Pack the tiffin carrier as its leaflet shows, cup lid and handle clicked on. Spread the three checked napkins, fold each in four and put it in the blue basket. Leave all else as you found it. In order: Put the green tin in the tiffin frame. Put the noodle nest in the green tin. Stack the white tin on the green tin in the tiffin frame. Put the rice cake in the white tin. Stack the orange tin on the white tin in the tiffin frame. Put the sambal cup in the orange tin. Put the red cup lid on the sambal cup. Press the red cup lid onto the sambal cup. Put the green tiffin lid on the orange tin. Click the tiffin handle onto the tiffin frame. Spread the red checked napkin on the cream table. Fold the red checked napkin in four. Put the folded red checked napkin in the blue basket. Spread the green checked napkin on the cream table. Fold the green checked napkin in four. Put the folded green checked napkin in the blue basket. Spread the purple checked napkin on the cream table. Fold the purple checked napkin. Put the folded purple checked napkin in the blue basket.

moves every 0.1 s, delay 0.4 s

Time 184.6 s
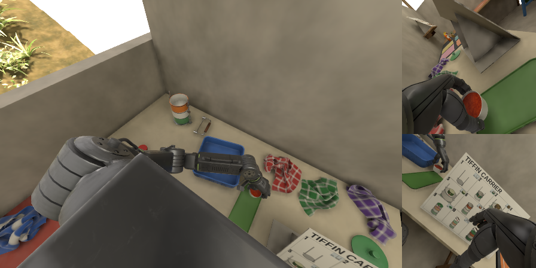C555 R577640178500600500558500582080t513490603i518589604m503590605r489590602l476588586e587526152 L560667286500600500412500548048t513496605i520436605m505435605r492466551l482467546e466617305 E535555

hold
hold
hold
L496497505500499500500
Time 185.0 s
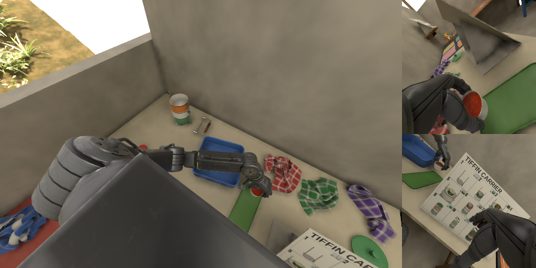C555 R577640178500600500558500582080t513490603i518589604m503590605r489590602l476588586e587526152 L559663287500600500412500548048t513496605i520436605m505435605r492466551l482467546e466617306 E535555

L492494510500497500500
L486489518500494500500t501495500m500502500r500499499l500499499
L482486522500491500500
L480484526500490500500
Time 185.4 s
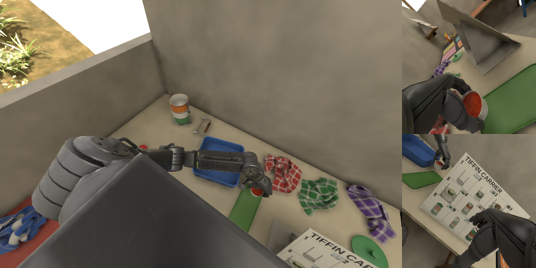C555 R577640178500600500558500582080t513490603i518589604m503590605r489590602l476588586e587526152 L559662287500600500412500548048t513496605i520436605m505435605r492466551l482467546e466617306 E535555

L479484527500489500500
L479483528500489500500
L479484528500489500500
L479483528500489500500
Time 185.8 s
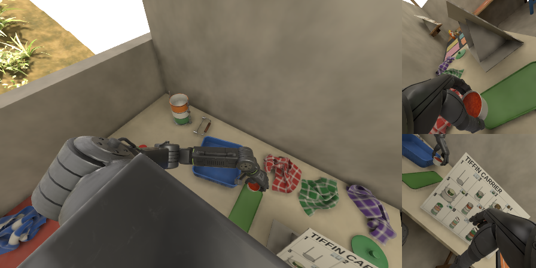C555 R577640178500600500558500582080t513490603i518589604m503590605r489590602l476588586e587526152 L554658293500600500408500540048t513496605i520435605m505435605r492465550l482466545e460616309 E535555

L479484528500489500500
L479484528500489500500
L479483528501490500500
L479483528501490500500
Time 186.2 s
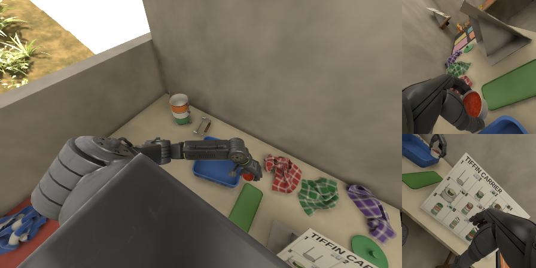C555 R577640178500600500558500582080t513490603i518589604m503590605r489590602l476588586e587526152 L548653303500600500404500528048t513496605i520435605m505435605r492465550l482466545e452614312 E535555

L478483528500489500500
L478484528500489500500
L478484528500489500500
L478485527500490500500
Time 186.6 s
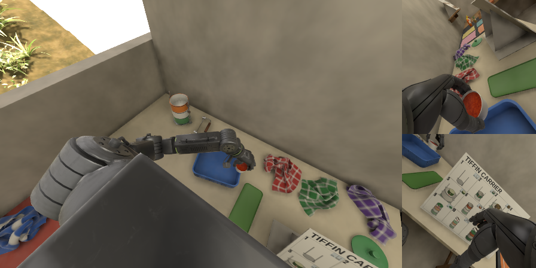C555 R577640178500600500558500582080t513490603i518589604m503590605r489590602l476588586e587526152 L541647312500600500401500516048t513496605i520435605m505435605r492465550l482466545e445611315 E535555

L478485527500490500500
L475489526500490500500
L472492524500491500500
L470494523500492500500
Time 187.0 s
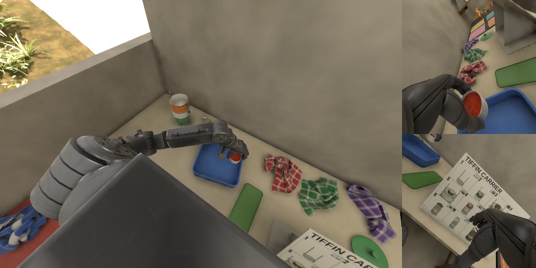C555 R577640178500600500558500582080t513490603i518589604m503590605r489590602l476588586e587526152 L534642322500600500400500503048t513496605i520435605m505435605r492465550l482466545e438608317 E535555

L469495523500492500500
L469495524501492500500
L470495523500492500500
L470495523500492500500
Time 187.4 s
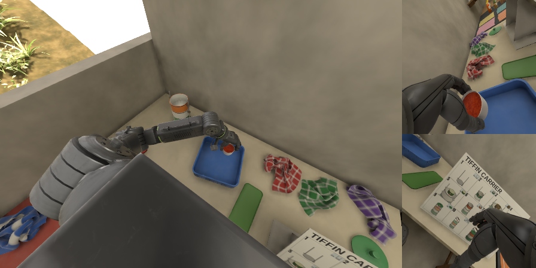C555 R577640178500600500558500582080t513490603i518589604m503590605r489590602l476588586e587526152 L526639330500600500400500492048t513496605i520435605m505435605r492465550l482466545e429604318 E535555

L470495523500491500500
L469496523500491500500
L469496523500492500500
L469495524501492501500
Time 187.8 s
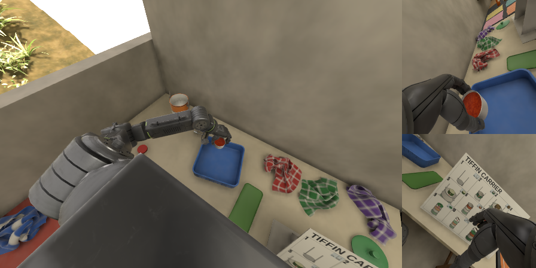C555 R577640178500600500558500582080t513490603i518589604m503590605r489590602l476588586e587526152 L516638338501600500401501483048t513496605i520435605m505435605r492465550l482466545e421599318 E535555

L470495523501492501500
L470495523500492500500
L470495523500492500500
L470495523500492500500
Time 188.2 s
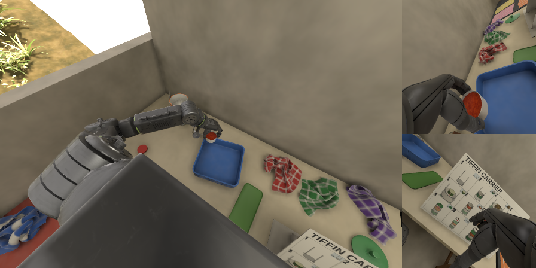C555 R577640178500600500558500582080t513490603i518589604m503590605r489590602l476588586e587526152 L506636346501600500404501473048t513496605i520435605m505435605r492465550l482466545e413592318 E535555

L470495523500491501500
L469495523500491501500t499496500i499503500
L470495523500492500500
L470495523501492500500
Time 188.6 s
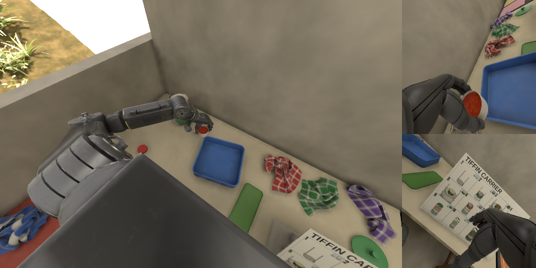C555 R577640178500600500558500582080t513490603i518589604m503590605r489590602l476588586e588526152 L496635354501600500406501465048t513496605i520435605m505435605r492465550l482466545e406585317 E535555

L470495523501492500500
L470495523500492500500
L470495523500492500500
L470495523500492500500
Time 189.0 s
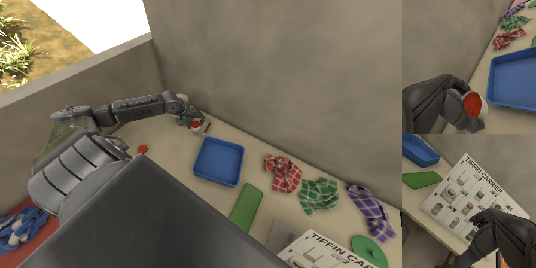C555 R578640178500600500558500582080t513490603i518589604m503590605r489590602l476588586e588526152 L486633362500600500410500456048t512496604i520436606m505435605r492465550l482466545e401577317 E535555

L470495523501491501500
L470495523501491501500
L470495523500491501500
L471496524500491500500
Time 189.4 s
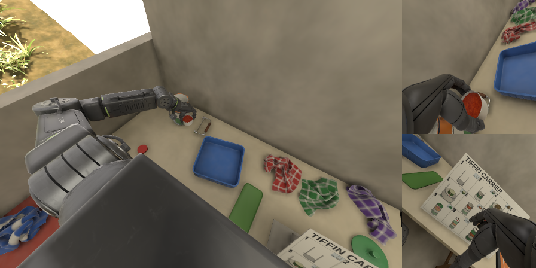C555 R578640178500600500558500582080t513490603i518589604m503590605r489590602l476588586e588526152 L475632371500600500416500446048t512496604i520436606m505435605r492465550l482466545e398569317 E535555

L473497525500491500500
L475498527500490500500
L477499529500489500500
L478500531500488500500
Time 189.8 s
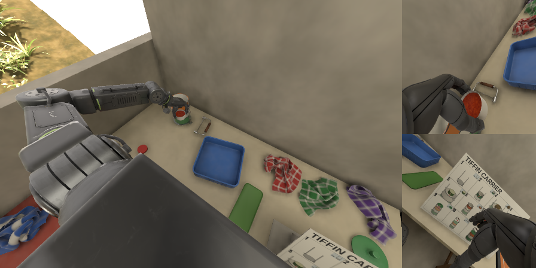C555 R578640178500600500558500582080t513490603i518589604m503590605r489590602l476588586e588526152 L467630378500600500421500439048t512496604i520436606m505435605r492465550l482466545e396562317 E535555

L479501531501488500500
L479501531501488501500t501495500
L481501531501488501500
L490501532
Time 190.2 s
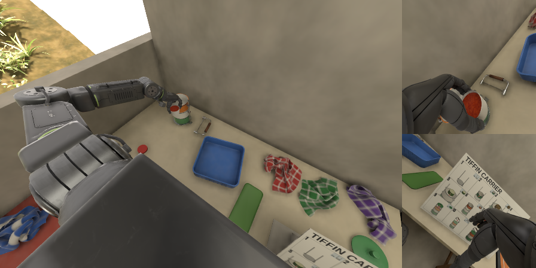C555 R578640178500600500558500582080t513490603i518589604m503590605r489590602l476588586e588526152 L459630387500600500429500430048t512496604i520436606m505435605r492465550l482466545e397565317 E535555

L501502532500495500500
L511502532
L517502533
L519502533
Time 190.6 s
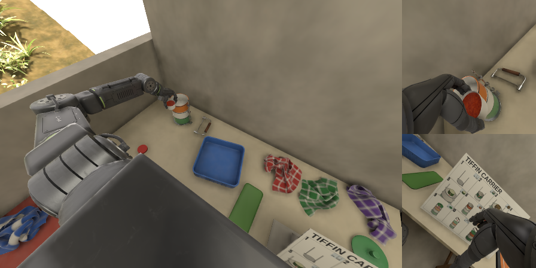C555 R578640178500600500558500582080t513490603i518589604m503590605r489590602l476588586e588526152 L452631398500600500439500421048t513496604i520436606m505435605r492465550l482466545e400572318 E535555

L519502532
L517501527
L514501520
L508500512
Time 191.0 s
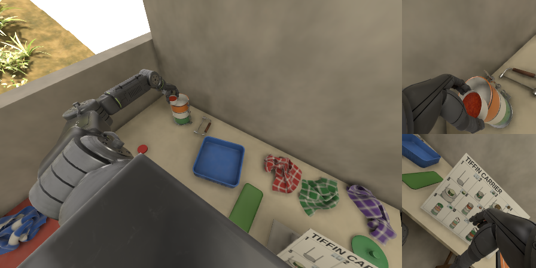C555 R578640178500600500558500582080t513490603i518589604m503590605r489590602l476588586e588526152 L457632411500600499440500420048t513496604i520436606m505435605r492465550l482466545e412581324 E535555

hold
hold
hold
hold
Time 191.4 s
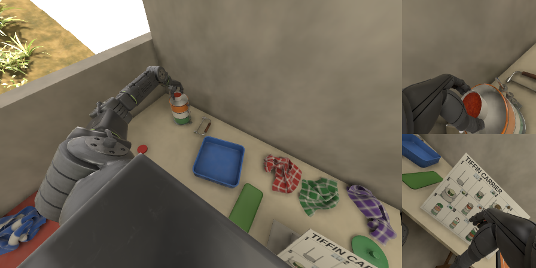C555 R577640178500600500558500582080t513490603i518589604m503590605r489590602l476588586e587526152 L461633417500600499440500420048t513496604i520436606m505435605r492465550l482466545e422584330 E535555

hold
hold
hold
L500498498
hold
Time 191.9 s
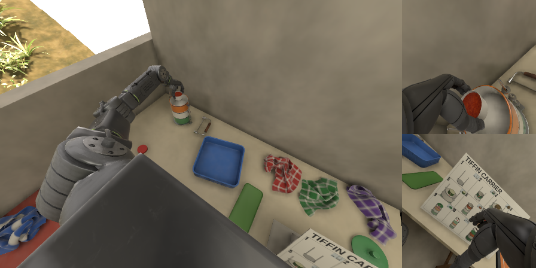C555 R577640178500600500558500582080t513490603i518589604m503590605r489590602l476588586e588526152 L461633418500600500440500420048t513496604i520436606m505435605r492465550l482466545e423584330 E535555

hold
hold
L500502499
L500506499
L500512499
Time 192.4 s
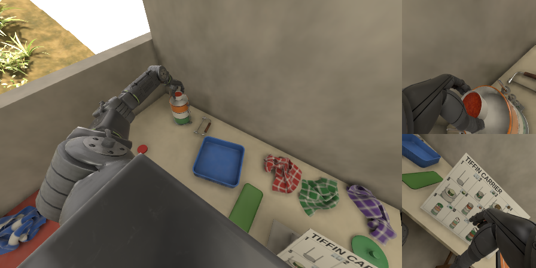C555 R578640178500600500558500582080t513490603i518589604m503590605r489590602l476588586e588526152 L462632418500600500440500420048t513496604i520436606m505435605r492465550l482466545e423584330 E535555

L499516499
L499518499
L500519499
L500519499
L500519499
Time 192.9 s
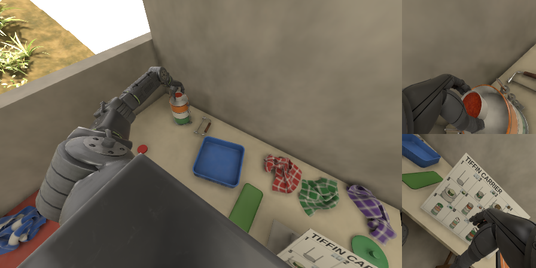C555 R578640178500600500558500582080t513490603i518589604m503590605r489590602l476588586e588526152 L462635418500600500440500420048t513496604i520436606m505435605r492465550l482466545e424585330 E535555

L500516499500499500500
L500512499
L499507499
hold
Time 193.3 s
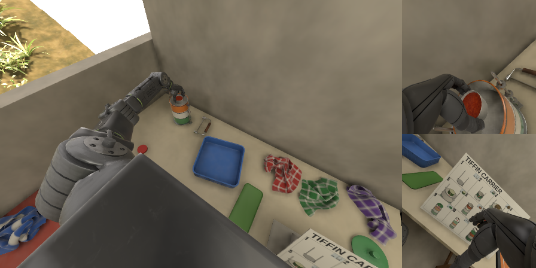C555 R578640178500600500558500582080t513490603i518589604m503590605r489590602l476588586e588526152 L462643418500600500440500420048t513496604i520436606m505435605r492465550l482466545e427587330 E535555

hold
hold
hold
hold
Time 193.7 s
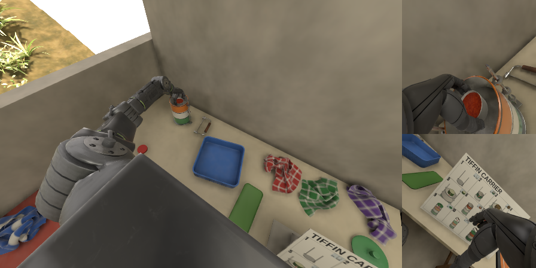C555 R577640178500600500558500582080t513490603i518589604m503590605r489590602l476588586e587526152 L462646418500600500441500419048t513496604i520436606m505435605r492465550l482466545e428589330 E535555

L500500499t499496500i500503499
L500501499
L500502499
L499502499
L499503499
L499503499
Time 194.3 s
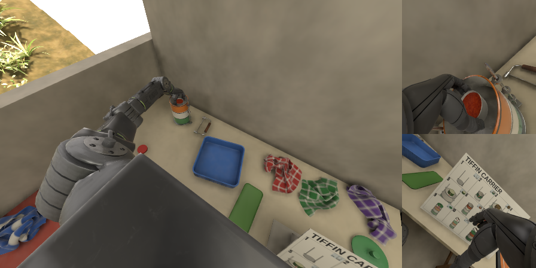C555 R577640178500600500558500582080t513490603i518589604m503590605r489590602l476588586e588526152 L462647418500600500441500419048t512496604i520436605m505435605r492465550l482466545e428589330 E535555

hold
L500502499
L500502499t501495501
L500503499
